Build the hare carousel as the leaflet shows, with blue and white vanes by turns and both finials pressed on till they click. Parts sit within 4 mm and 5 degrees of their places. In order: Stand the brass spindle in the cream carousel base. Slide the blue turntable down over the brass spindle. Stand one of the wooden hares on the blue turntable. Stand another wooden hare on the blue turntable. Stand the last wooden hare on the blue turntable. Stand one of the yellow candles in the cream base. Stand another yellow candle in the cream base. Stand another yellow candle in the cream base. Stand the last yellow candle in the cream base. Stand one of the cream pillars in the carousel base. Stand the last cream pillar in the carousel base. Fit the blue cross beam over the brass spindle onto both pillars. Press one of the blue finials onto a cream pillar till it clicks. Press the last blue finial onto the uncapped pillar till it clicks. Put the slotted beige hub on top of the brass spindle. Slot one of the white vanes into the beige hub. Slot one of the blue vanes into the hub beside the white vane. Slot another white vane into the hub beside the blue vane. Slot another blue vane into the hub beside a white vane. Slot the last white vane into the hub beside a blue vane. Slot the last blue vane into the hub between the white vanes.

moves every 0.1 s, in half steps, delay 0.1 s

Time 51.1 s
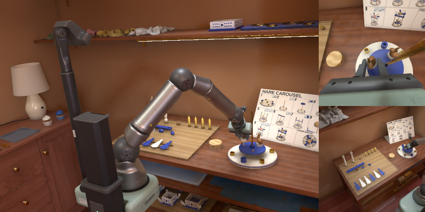C518 R593675617531579553586500449031e514572552

R501524501
R499520501
R500514500
R500512500
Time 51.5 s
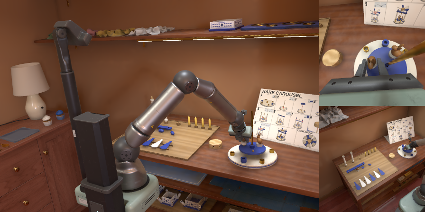C518 R593680617531579553586500449031e516574551

R500512500
R500508500
R500504500
hold
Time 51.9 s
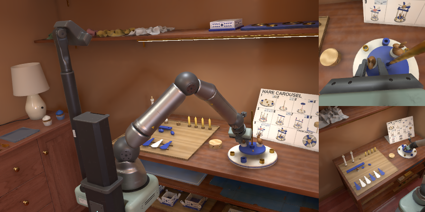C518 R593682617531579553586500449031e517575551

hold
hold
R500500500500500500510
hold
hold
